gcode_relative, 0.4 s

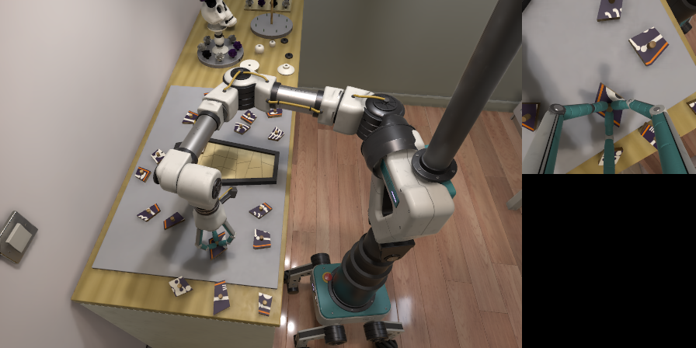R 505 -7 57, 0 0 -100, -22 98 0, 6, tips 0 -9 198, 9 5 199, -8 5 199. Base. Camera 404 399 920, -4 -59 -80, -100 7 -1

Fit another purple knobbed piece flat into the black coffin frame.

G91 G1 X36.0 Y-85.3 Z12.0 A0.2 B0.0 C14.8 S7.9
M100 (index) -1.1 -0.5 -0.5
